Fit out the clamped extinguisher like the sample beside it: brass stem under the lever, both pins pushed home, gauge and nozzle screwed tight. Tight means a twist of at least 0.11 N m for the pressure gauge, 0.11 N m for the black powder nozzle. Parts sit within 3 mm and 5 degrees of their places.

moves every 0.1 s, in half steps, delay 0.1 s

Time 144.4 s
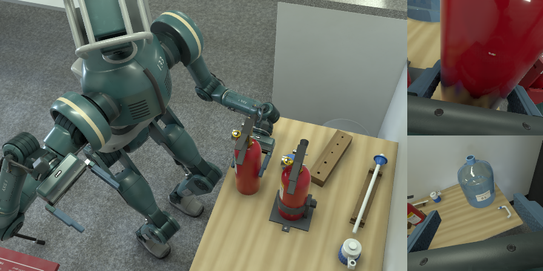C553 R422711361577544454447502415110e342750375 L506802437460528412409501542097e475805536

hold
hold
hold
L505496515
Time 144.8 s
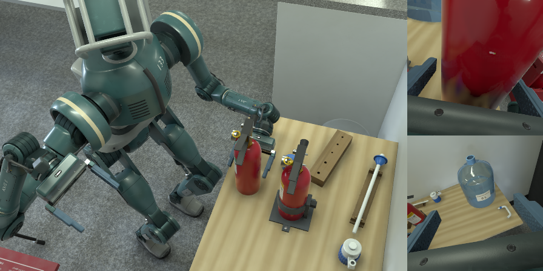C553 R422711361577544454447502415110e342750375 L506802437460528413409500542110e475805536

L518486542e504496519
L531476567
L538472581
L539466587
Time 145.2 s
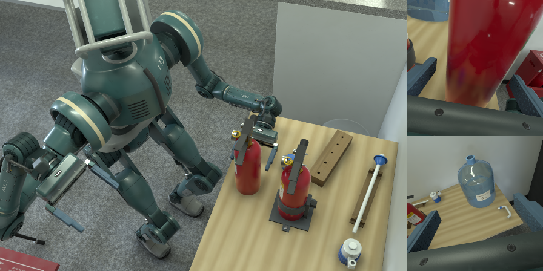C553 R422711361577544454447502415110e342750375 L510799447460528413409500541110e476803543

L539458584
L534458574e519484533
L527464555
L516478534
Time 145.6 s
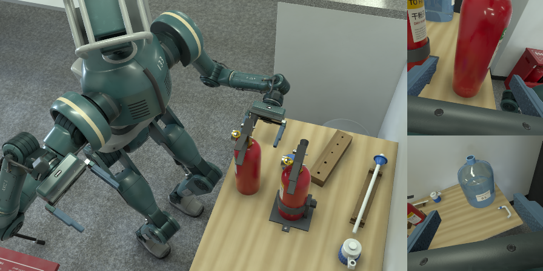C553 R422711361577544454447502415110e342750375 L518790464460528413409500541110e480800551

hold
L501498503
hold
hold
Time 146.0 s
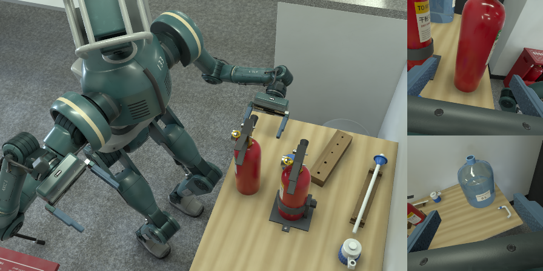C553 R422711361577544454447502415110e342750375 L519788467460528413409500542110e481799552

hold
hold
L501502498
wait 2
L500500500
hold
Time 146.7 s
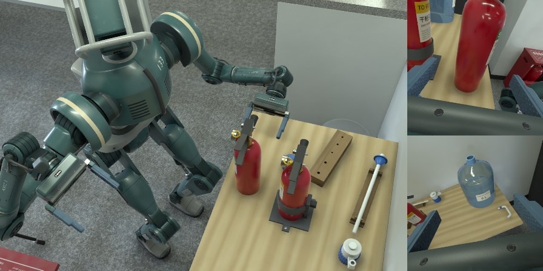C553 R422711361577544454447502415110e342750375 L519789467460528413409500542110e481799552

hold
hold
hold
hold
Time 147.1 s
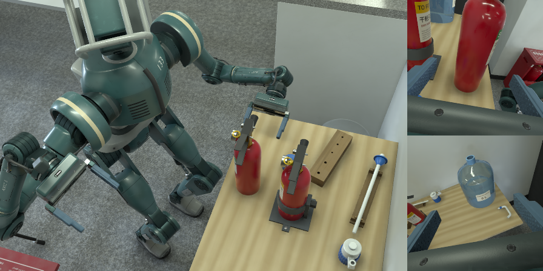C553 R422711361577544454447502415110e342750375 L519789467460528413409500542110e481799552

hold
hold
hold
hold
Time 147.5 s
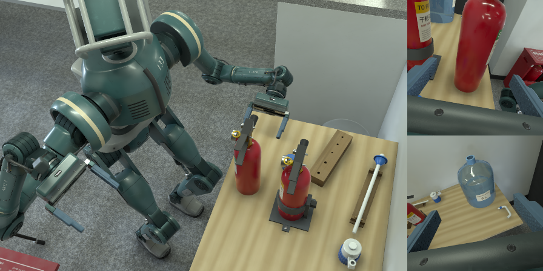C553 R422711361577544454447502415110e342750375 L519789467460528413409500542110e481799552

done
